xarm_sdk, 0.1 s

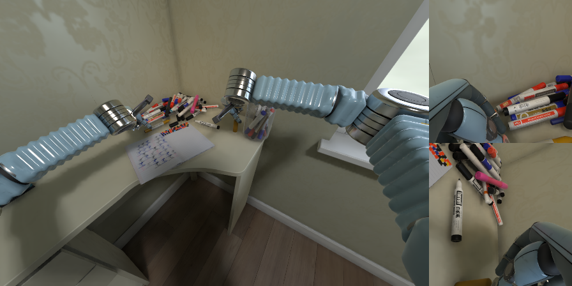R 711 -210 70, -1 -49 -87, 99 11 -7, 13, tips 17 62 127, 16 115 127, 7 69 81, -9 63 72, -20 61 62. L 778 159 43, 31 -44 -84, -82 -58 0, 12, tips 17 -63 127, 16 -113 127, 6 -70 81, -10 -63 72, -21 -61 62. Camera 219 -17 383, 74 -15 -66, -21 -98 0
right.set_servo_cartesian([710.6, -210.2, 70.0, -175.3, 28.8, 98.4])
right.set_gripper_position(106)
right.move_thumb(17.2, 62.3, 127.1)
right.move_index(16.1, 115.1, 127.0)
right.move_middle(6.7, 69.4, 81.4)
right.move_ring(-9.1, 62.7, 71.5)
right.move_little(-20.3, 60.8, 62.2)
left.set_servo_cartesian([777.5, 159.1, 43.3, 179.9, -32.9, -54.6])
left.set_gripper_position(96)
left.move_thumb(16.7, -63.0, 127.2)
left.move_index(16.2, -113.5, 127.3)
left.move_middle(6.5, -69.7, 81.4)
left.move_ring(-9.7, -62.7, 71.7)
left.move_little(-20.7, -60.6, 62.2)

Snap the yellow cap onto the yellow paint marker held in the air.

right.set_servo_cartesian([711.1, -210.1, 47.5, -175.4, 28.8, 98.3])
right.set_gripper_position(92)
right.move_thumb(16.1, 63.1, 126.5)
right.move_index(16.1, 115.3, 127.1)
right.move_middle(6.9, 68.5, 82.0)
right.move_ring(-9.3, 62.6, 71.4)
right.move_little(-19.6, 60.9, 62.4)
left.set_servo_cartesian([775.0, 158.8, 20.8, 180.3, -33.3, -54.3])
left.set_gripper_position(83)
left.move_thumb(15.8, -64.2, 127.0)
left.move_index(16.1, -114.2, 127.3)
left.move_middle(6.6, -68.9, 81.5)
left.move_ring(-9.1, -62.9, 71.8)
left.move_little(-20.4, -60.8, 62.6)
